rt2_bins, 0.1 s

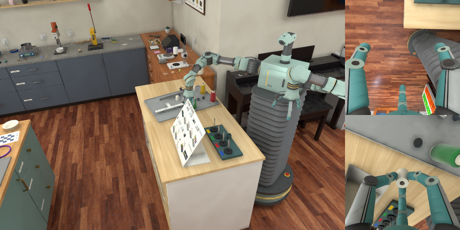R 432 -544 121, 3 -3 -100, -87 50 -4, 25, tips 0 -20 146, 17 10 147, -18 10 146. L 404 204 378, 0 0 -100, 0 -100 0, 142, tips 0 82 147, 71 -41 147, -71 -41 147. Base. Camera 1721 604 1232, -57 -59 -57, -70 72 -5

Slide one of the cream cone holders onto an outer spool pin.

0 130 146 132 128 128 128 237 128 128 128 128 128 128 128 128 128 128 128 128 128 128 128 0 128 128 128 128 128 128 128 128 128 128 128 128
